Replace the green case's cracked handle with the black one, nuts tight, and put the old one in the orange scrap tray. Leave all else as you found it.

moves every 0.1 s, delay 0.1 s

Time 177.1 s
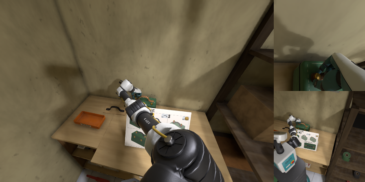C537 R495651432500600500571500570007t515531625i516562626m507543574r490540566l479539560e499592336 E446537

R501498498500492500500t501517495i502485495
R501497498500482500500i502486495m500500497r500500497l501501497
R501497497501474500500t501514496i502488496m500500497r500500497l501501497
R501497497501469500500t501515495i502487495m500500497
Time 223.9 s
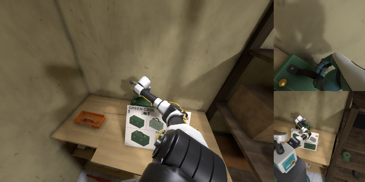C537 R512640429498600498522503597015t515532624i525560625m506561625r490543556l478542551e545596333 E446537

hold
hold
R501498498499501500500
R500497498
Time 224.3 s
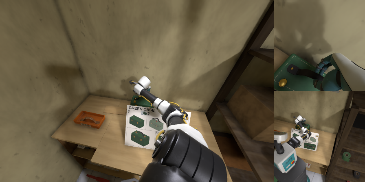C537 R512640429498600498522503597015t515532624i525560625m506561625r490543556l478542551e545596333 E446537

hold
R499496498500500499500
hold
hold
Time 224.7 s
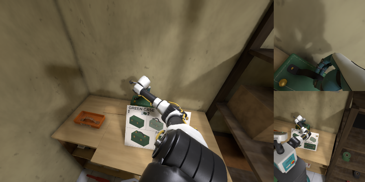C537 R512640429499600496523504597015t515532624i525561625m506561625r490543556l478542551e544596333 E446537

hold
hold
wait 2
R499499499
hold
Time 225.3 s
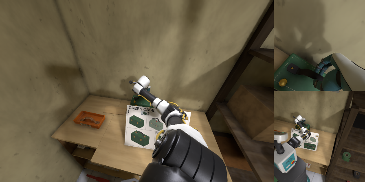C537 R512640429499600497523504597015t515532624i525561625m506562625r490543556l478542551e544596333 E446537

hold
Rt504520493i498491497
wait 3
R500499499
R500500499
hold
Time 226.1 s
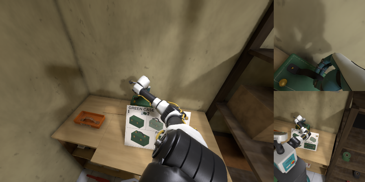C537 R512640429499600497523504597015t515532624i524561625m506562625r490543556l478542551e543597333 E446537

R500501498
hold
R501501498501500501500
R500500499
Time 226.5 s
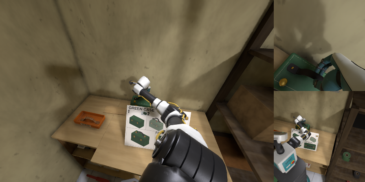C537 R512641429499600497523504597015t515532624i524561625m506562625r490543556l478542551e544597333 E446537

R500501499
R500501499
R500502499
R500502499
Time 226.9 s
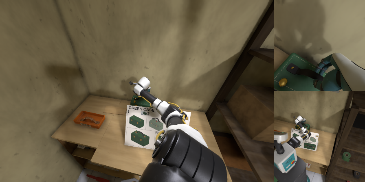C537 R512642429498600497523503597015t515532624i524561625m506562625r490543556l478542551e544597333 E446537

R499501499
R499501498
hold
R499498499
hold
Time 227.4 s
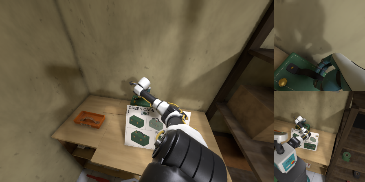C537 R512642429498600497523503597015t515532624i524561625m506562625r490543556l478542551e544597333 E446537

hold
hold
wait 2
R499499498t504519494
Rt502509498i499496499m500496499
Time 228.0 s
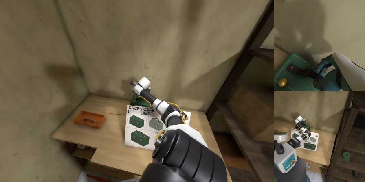C537 R512642429498600497523503597015t515532624i524561625m506562625r490543556l478542551e544597333 E446537

Rt500499500i500501500m500501500
Rt500498500i500502500m500502500
Rt500496500i500504500m500504500
Rt500489500i500511500m500511500r500498502l500499502
R499496499i500511500r500499504l500499503
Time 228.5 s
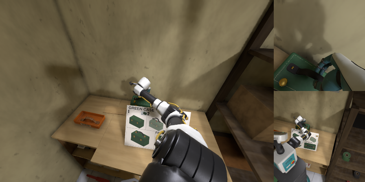C537 R512643429498600497523503597020t515529624i524563625m506564626r490543556l478542551e544597333 E446537

R499487498501499499500t500493500i500508500r500497505l501498506
R497478496503496498500t500498500i499502500m500502499r500499506l500500504
R494475493503489498500l500500502
R491479490501484499500r500500504l500500502
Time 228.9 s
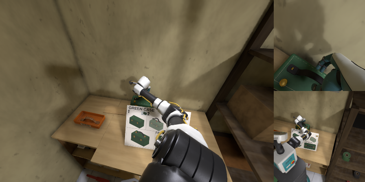C537 R512639429499600499521501598039t515520624i524574625m506574626r490540561l478540556e546596333 E446537

R493487492500487500500
Rr500500502
R499498498l501500501
Rr500500501l501500501
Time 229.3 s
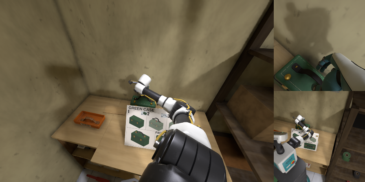C537 R509634426500600500506500600039t515520624i523573625m506574625r490540565l478540558e553591334 E446537

hold
Ri500502500m500499500
Rt500493501i499510502m499491496
Rt500481501i496521501m499476479l500500501
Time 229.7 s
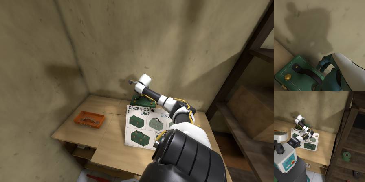C537 R509634426500600500506500600039t515520624i523574625m506573625r490540566l479540559e553590333 E446537

Rt500473500i494527499m500471459
Rt501475498i494522497m500480459l500499501
Ri498513497m500493472
Rt500493498i497504498m501498490
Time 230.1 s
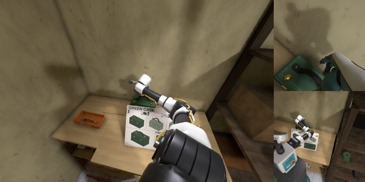C537 R509634426500600500506500600067t515492624i517603625m506543582r490540566l479539560e553590333 E446537

Rm501500495
hold
R494498497500493500500t500511501i499489501
R483499495500481500500i500482502
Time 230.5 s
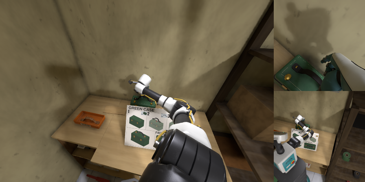C537 R509634426500600500505500600071t515488623i515605624m506543575r490540566l479539560e553590333 E446537

R474499493500471500500t500514501i500483501
R470500492500468501500t500512500i500486500
R471503492500469501500t500513500i500488500
R474510492500471501500t500513500i500487500
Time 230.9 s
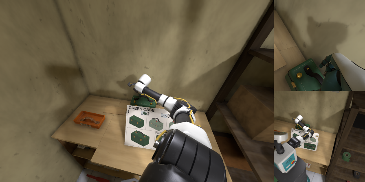C537 R500634424500600500469500595044t515505624i515584625m507543575r490540566l479539560e554590334 E446537

R479519493500477500500t500512500i500488500
R486526495500485500500t500510500i500493500
R492524497500492500500t500509500i500495500
R497513498t500498500i500499500
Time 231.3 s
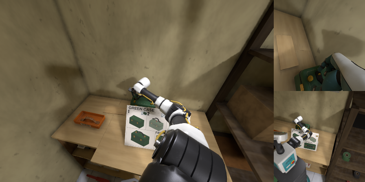C537 R493643422500600499444501583024t515519624i515571625m507543575r490540566l479539560e549594333 E446537

Rt500503499i501492499m500500499r500500499l500500499
Rt500504500i500498500m500501500r499500500l501500500
Rt500505500l501500500
Rt500504500r500500501
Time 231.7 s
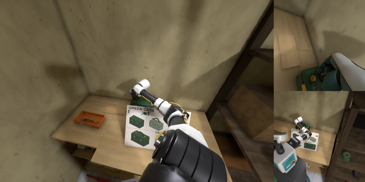C537 R492645422500600499443500582018t515523624i516567625m507543574r490540566l479539559e547596332 E446537

Rt500506499i500494499m500500499r500500499l500500499
Rt499500500i499500500m499500500r501500500l499500500
R500498499t500500501i500501500l500500501
Rt500498501r500500501l500500501
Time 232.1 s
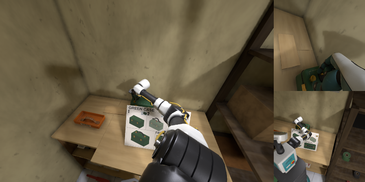C537 R492645422500600499443500582014t515526624i515566625m506544574r490540566l478539559e547596332 E446537

hold
hold
R500507498
R500514498
R499517498501500500500
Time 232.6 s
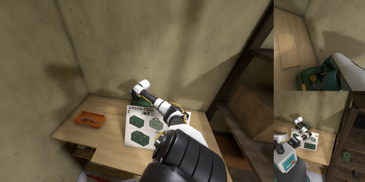C537 R492647422500600499443500582016t515525625i515568625m506544574r490540566l478539560e546597332 E446537

R499513498
R499507498
R500502498
hold
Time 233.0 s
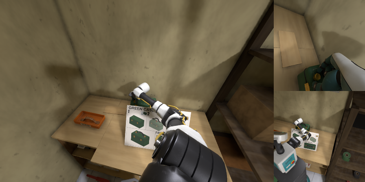C537 R492652422500600500443500582016t515525625i515568625m506544574r490540566l478539560e545600331 E446537

hold
Rt500507499i500490500
hold
R500498499500501500500i500493500
Rt500501500i500499500
Rt501503499i501496498m500500499r500500499l500500499
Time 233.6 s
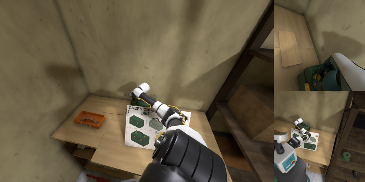C537 R492652422500600500443500582008t515530624i515561626m506544574r490540566l478539560e544600331 E446537

Rt501507498i501492497m501500497r500500497l501500497
Ri501493498
Rm500500497r500500497
Rm500500497r500500497l501500497
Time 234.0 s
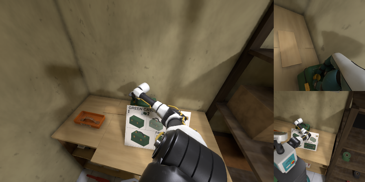C537 R492652422500600500444500583007t515530624i516560625m507544572r490540564l479539558e544600331 E446537

Rm500500497
R500495498m500500497r500500497
R500492498m500500497r500501497l500501498
R500489499
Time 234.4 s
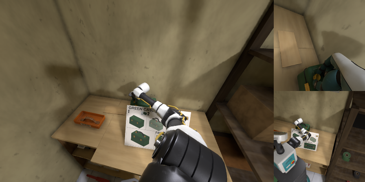C537 R492652422500600500444500583007t515530624i516560625m507544569r490540561l479539555e545600331 E446537

R500489499m500500497
R499489499m500500497r500501499l500501499
R500490498
R500493498
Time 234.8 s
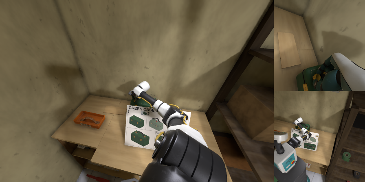C537 R492648422500600500444500583007t515530624i516560625m507544565r490541559l479540553e546598331 E446537

Rr499501499l500501499
hold
hold
R501498508
R502498517500499500500
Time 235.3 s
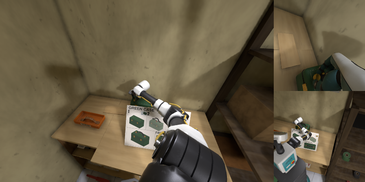C537 R492647422500600500444500583007t515531624i516560625m507544564r490542558l478542552e547597332 E446537

R502499522
R501499521
R501500516
R501500509
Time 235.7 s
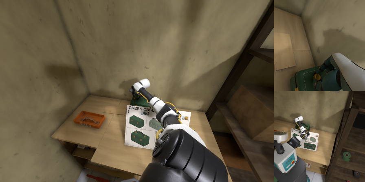C537 R493647429500600500443500582007t515531624i516560625m507544564r490542558l478542552e536597335 E446537

R501500503
hold
hold
hold
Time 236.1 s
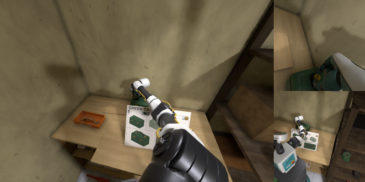C537 R493648433500600500443500582007t515531624i516560625m507544564r490542558l478542552e532596336 E446537

R500498498
hold
hold
R500498497
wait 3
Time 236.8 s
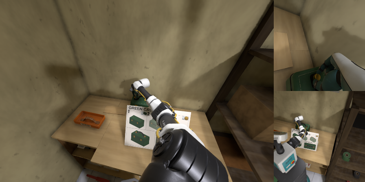C537 R493648432500600500443500582007t515531624i516560625m507544564r490542558l478542552e532596336 E446537

hold
R502497499
R502498499500503500500
R502499499500508500500
R500500498500513500500
R500500498500514500500
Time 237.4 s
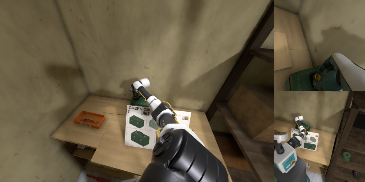C537 R494648433500600500447500585007t515531624i516560625m507544564r490542558l478542552e532597336 E446537

R500500497500514500500
R500500498500514500500
R500500498500515500500
R500500499500515500500
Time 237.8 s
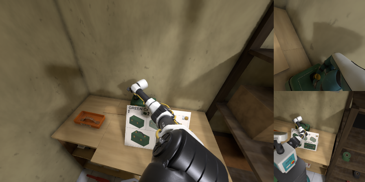C537 R494649433500600500464500593007t515531624i516560625m507544564r490542558l478542552e532599334 E446537

R500500498500514500500
R501500498501514500500
R501500498501514500500
R501501498500514499500
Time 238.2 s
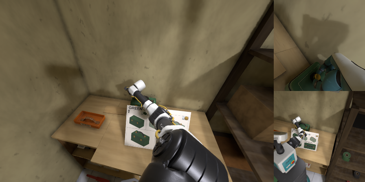C537 R494650433499600500483500598007t515531624i516560625m507544564r490542558l478542552e529601333 E446537

R501500498500514499500
R500501498500515500500
R500501498500512500500
hold
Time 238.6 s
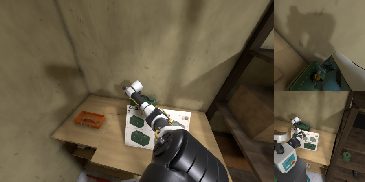C537 R494650433500600501502499600007t515531624i516560625m507544564r490542558l478542552e525603332 E446537

hold
R500498499500499500500
hold
hold
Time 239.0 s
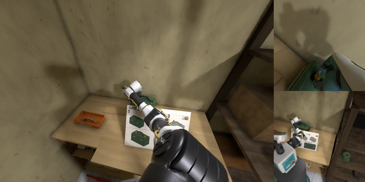C537 R494651433500600500507500600007t515531624i516560625m507544564r490542558l478542552e523603332 E446537

hold
hold
hold
R501498498500519500500t502508498i501492498
R501498498500537500500t502512497i501489496r500501499
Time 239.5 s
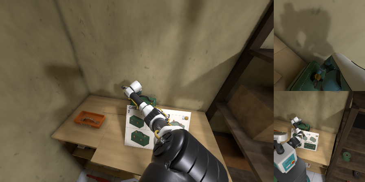C537 R494650433500600500508500600007t515530624i516559625m507544564r490542558l478542552e523603332 E446537

R500499498500543500500i502489496m500501499l500500499
R500499498500536500500t502513497i502489496
R501498498500531500500r500501499
R501498498500523500500
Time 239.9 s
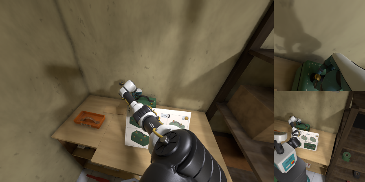C537 R495651433499600500556500583007t514530624i516559625m507545563r490543557l478542551e509599334 E446537

R500498497500513499500
hold
hold
hold
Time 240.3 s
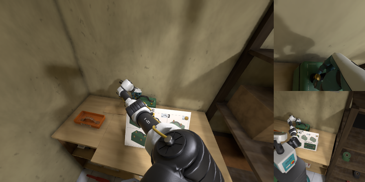C537 R495650433500600500569500572007t514531624i516559625m507545563r490543556l478542551e500591336 E446537

Rt502507498i501494498
R500499498500497500500t499500500i500499500
R501499498500488500500t500498500i500502500
R501498498500479500500t500496500i499504500
R501498498500472500500t501496500i500504500
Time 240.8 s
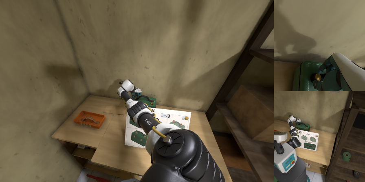C537 R495651433500600500562500579009t514529624i516561625m507545563r490543556l478542551e502594336 E446537

R501497498501466501500i500503500
R500497497501458501500t501499500i500503500m500500502r500500503l500500502
R500497497501452500500i499503500m500497505r500498506l500499503
R500497498500450500500m500497506r500499504
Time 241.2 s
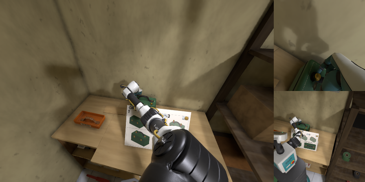C537 R494651432500600500518500598014t515526624i516565625m507545564r490543558l478542552e518603332 E446537

R500497498500452500500m500499507r500498506l501498505
R500496499501457501500r500498504l501499503
R500497499501461501500m500501504l500500503
R501497499501472501500r500500502l500500502
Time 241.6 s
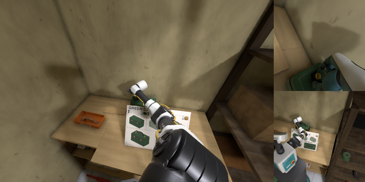C537 R494651432500600501457499590014t515526624i515567625m507543572r490540564l478540557e531600334 E446537

R500497499500486501500m499500502
R500497498
Rl501500501
hold
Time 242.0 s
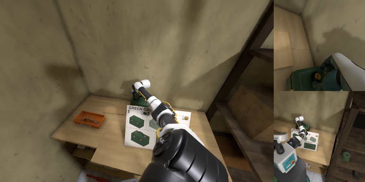C537 R494651432499600501441499581014t515526624i515567625m506543574r490540566l478540559e532596336 E446537

hold
Rl500499501
R501498499
hold
R501498498
hold
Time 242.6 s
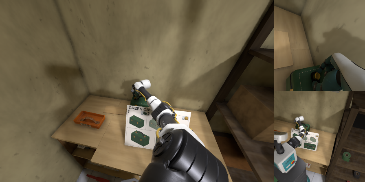C537 R494651433499600500441499581014t515526624i515567625m506543574r490541566l479539560e532596336 E446537

hold
R499498497t500502500i500498500
R499497497500500499500t500508500i501492500
Rt500504499i500496499l500500499
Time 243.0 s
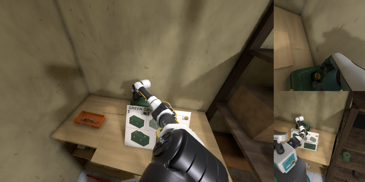C537 R494651432499600500442499581013t515527624i515566625m506543574r490541566l479539560e533596336 E446537

R499497498t500503500i500496500
R499498498500501500500t500503500i499500500
R500498498500503500500t500502500i500501500
R500498498500515500500t500503499i500496498
